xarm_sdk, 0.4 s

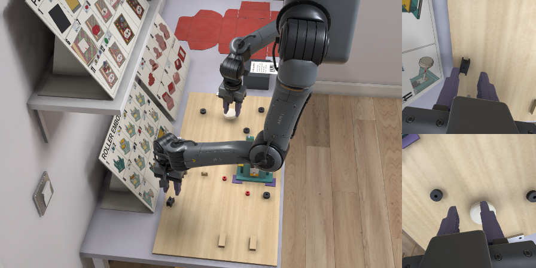R 248 -218 88, 0 0 -100, 97 -26 0, 36. L 412 186 83, -1 0 -100, -98 20 1, 32. Base. Camera 108 1310 1498, 12 -70 -71, -99 -14 -3
right.set_servo_cartesian([247.7, -217.9, 87.5, 179.8, 0.0, 74.9])
right.set_gripper_position(328)
left.set_servo_cartesian([411.7, 186.4, 83.3, 179.4, 0.1, -101.3])
left.set_gripper_position(287)
base.move(0.0, 0.0, 0.0)

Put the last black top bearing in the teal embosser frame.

right.set_servo_cartesian([247.5, -218.1, 87.5, 179.9, 0.0, 74.9])
left.set_servo_cartesian([421.9, 192.3, 68.7, 179.7, 0.5, -105.8])
base.move(-0.1, 0.1, 0.0)
